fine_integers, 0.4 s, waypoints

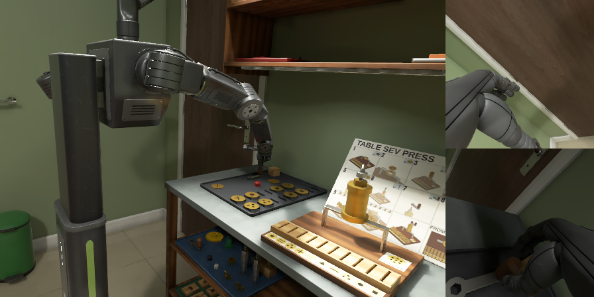R 673 16 901, 15 14 -98, 72 66 21, 36, tips 13 15 104, 20 64 105, 6 63 105, -9 34 55, -18 33 50. L 294 609 1241, 31 14 -94, -85 -40 -34, 81, tips 13 10 103, 18 -89 104, 3 -90 105, -11 -90 102, -24 -88 86. Base. Camera -287 -917 1304, 60 76 -24, 79 -60 6
67317,1648,90113,12221,27896,2908,3584,1269,1498,10415,1990,6367,10492,558,6319,10481,-860,3387,5518,-1765,3280,5005,29398,60938,124057,-23937,15265,-2683,8060,1265,1035,10330,1774,-8905,10425,333,-8955,10524,-1054,-9011,10210,-2366,-8789,8574,0,0,0

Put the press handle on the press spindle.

67366,1618,88590,12235,27863,2910,3595,1279,1472,10418,1989,6371,10490,561,6357,10484,-871,3332,5536,-1734,3281,5018,29389,60909,124071,-23931,15263,-2687,8060,1265,1035,10330,1774,-8905,10425,333,-8955,10524,-1054,-9011,10210,-2366,-8789,8573,-3,-16,-1
